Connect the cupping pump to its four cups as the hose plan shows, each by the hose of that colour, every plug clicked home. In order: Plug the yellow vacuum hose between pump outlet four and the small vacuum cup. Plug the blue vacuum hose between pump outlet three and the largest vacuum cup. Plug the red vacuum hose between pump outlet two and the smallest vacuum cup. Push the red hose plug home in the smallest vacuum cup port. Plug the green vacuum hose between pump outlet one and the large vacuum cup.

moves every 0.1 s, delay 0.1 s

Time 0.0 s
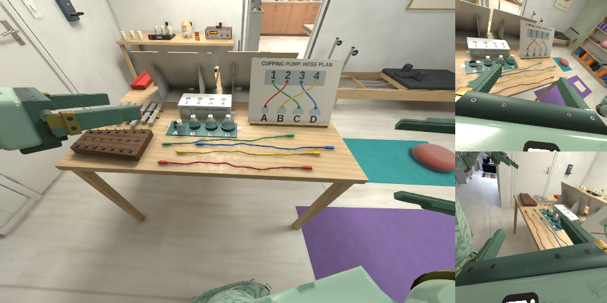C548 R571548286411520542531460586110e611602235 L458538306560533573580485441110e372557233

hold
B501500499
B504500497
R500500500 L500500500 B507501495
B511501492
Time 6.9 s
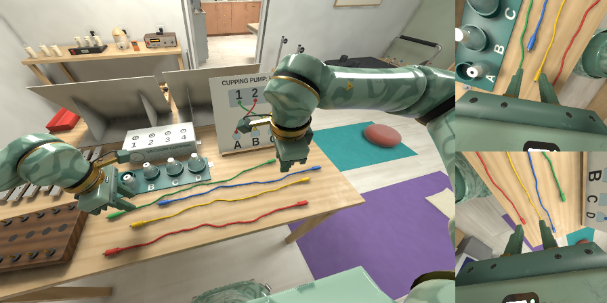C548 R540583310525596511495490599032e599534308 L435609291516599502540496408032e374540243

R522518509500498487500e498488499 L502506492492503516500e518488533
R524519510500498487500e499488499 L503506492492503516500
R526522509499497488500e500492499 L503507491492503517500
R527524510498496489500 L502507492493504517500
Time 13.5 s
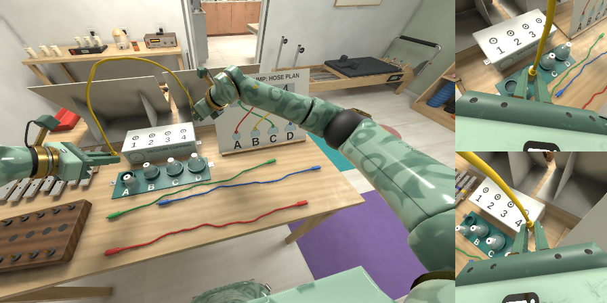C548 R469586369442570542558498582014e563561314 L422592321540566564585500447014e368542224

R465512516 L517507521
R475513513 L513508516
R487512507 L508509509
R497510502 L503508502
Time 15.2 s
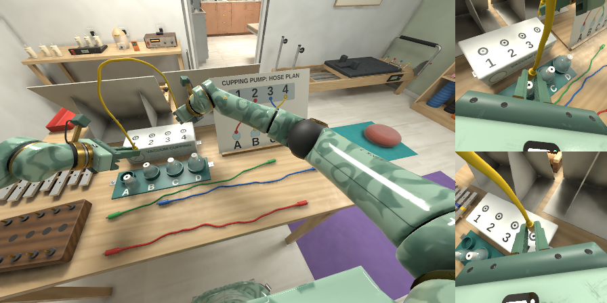C548 R455594375440566545559500580014e550563312 L429597330540564565585500448014e371545233

R501514495500500501500 L503517496
R501516495 L503518496
R501514496 L502517497
R501512497 L501514498
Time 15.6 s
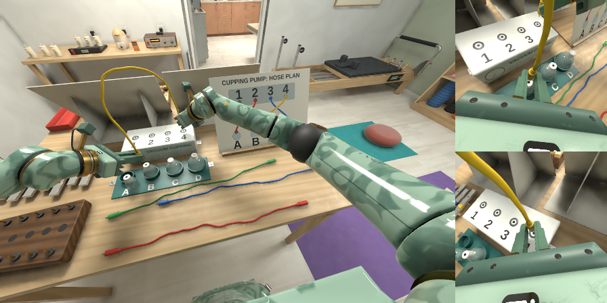C548 R456599374439566545559500580014e551567311 L430603329540563566585500448014e371547234

R500509499 L501511499
R500507500 L500508500
R500506500 L500507500
R500507499 L500508499
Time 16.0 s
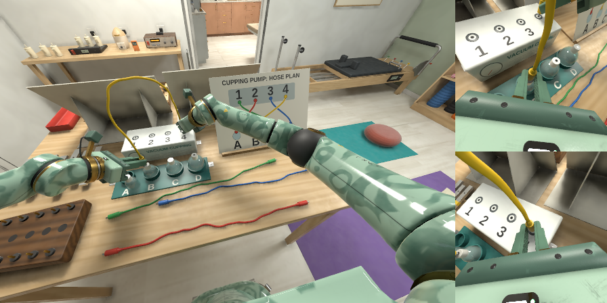C548 R456604374439566545559500580014e551569310 L430608329541563566585500448014e371550234

R500510499499500499500 L500511500499500501500
R500513499498500498500 L500514500
R500516499 L500517500497500501500
R500515499 L500516500
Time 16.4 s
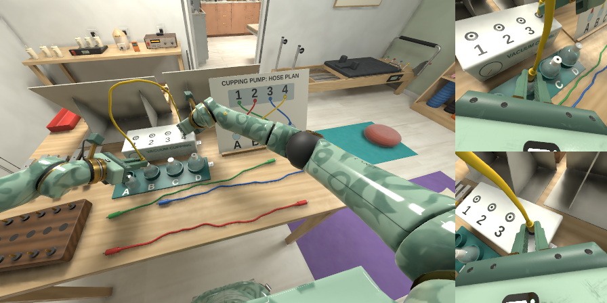C548 R455605375439565546560499580014e550571310 L430610329540562567585501448014e371551236

hold
hold
R500504499498500499500 L500506500497500501500
R500499500 L500501500498500500500
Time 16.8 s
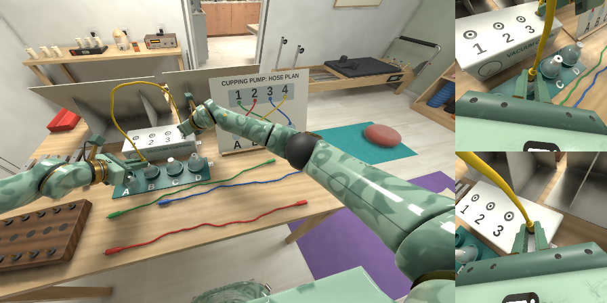C548 R456606374439565546560500580014e550571310 L430610329541563567585501447014e371551235

R500497500499500499500 L500500500
hold
hold
hold
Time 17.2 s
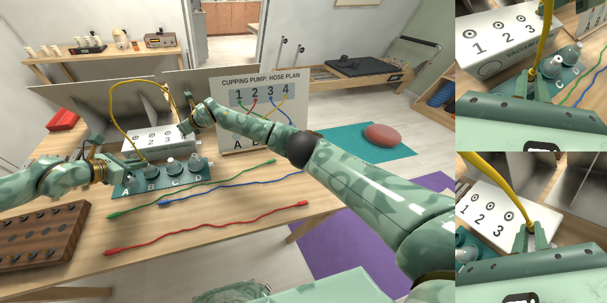C548 R456606374440566545560500580014e550570310 L430610329541563566585500447014e372551235

hold
hold
R501497499501500501518 L500500499500500500518
hold
hold
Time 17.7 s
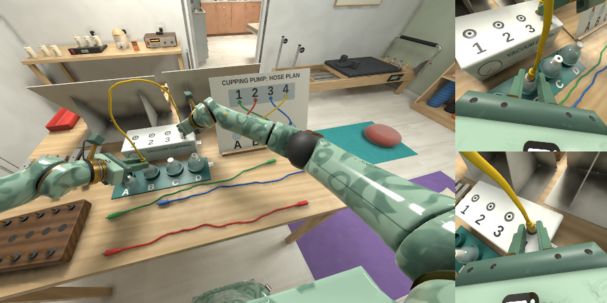C548 R456605374439565545560500580032e551570310 L430610329541563566585500447032e372551235

hold
R504499496 L499499496
R513494489 L495496487
R524490482 L493495480499500502500
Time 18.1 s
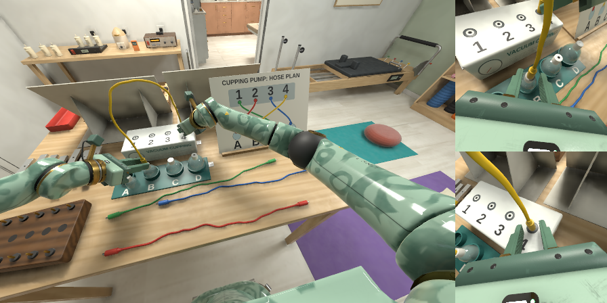C548 R458604372439565545560500580032e555570310 L429610326541563566585500447032e371550232

R533488476 L495496477497502505500
R539489472499500500500 L498498480495504508500
R542492470 L501499486492505510500e500487504
R543495470498498497500 L503499490491505512500
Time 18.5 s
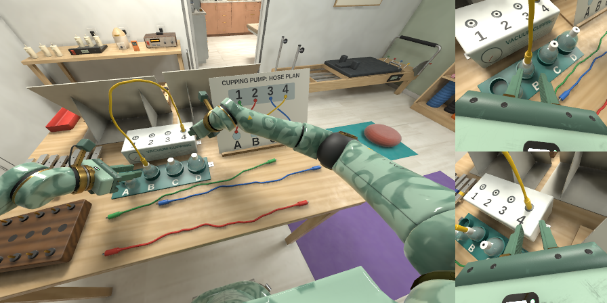C548 R475599361439565546560499580032e576571309 L428609318537572559582505443032e369546228

R543498472498496492500 L504499492491505513500
R541500474497494488500 L503500493491505512500
R537501478496493485500 L504500493491506512500
R535502481496492483500 L505501493491506512500
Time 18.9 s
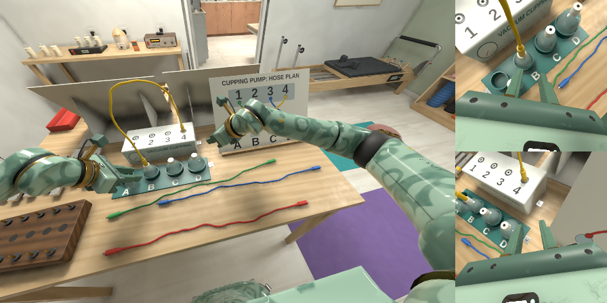C548 R492599350447575539553493584032e591565308 L429609315526585546575512435032e371542235

R535503482496492483500 L505501493491505512500
R536503483496492483500 L505500493491505512500
R536503485497492483500 L506500493491505512500
R536503487497493483500 L506501494491505512500
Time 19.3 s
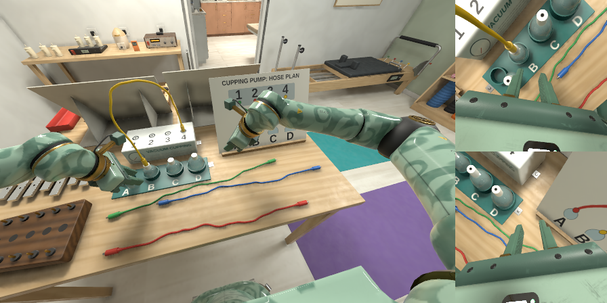C548 R508600343463588531540485590032e598556307 L431609312513594532567515428032e375537245

R538503488496493483500 L506500494492506513500
R538503489496492483500 L507500494492506513500
R538503489497492483500 L507500494491505512500e520484527
R539503491497493482500 L507501494491505512500
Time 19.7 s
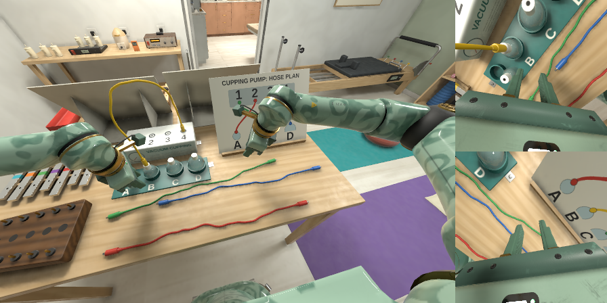C548 R524601338483596524525481595032e603548305 L434609309497598519557517420032e382531256

R539503493496493482500 L507500495491505512500
R538502494496493483500 L508500495491505512500
R539502495496493483500 L508500495491505512500
R540502496497492483500 L507499494492505512500
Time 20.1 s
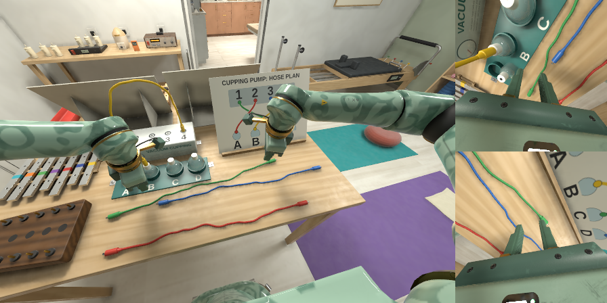C548 R541602335506598518510481598032e607542303 L437610307480598506548515413032e393526267

R539503498497492483500 L507500494492506512500
R539503499497493483500 L508500495491506512500
R539503500497493483500 L508500496491505512500
R539503501497492483500 L508499496492505512500
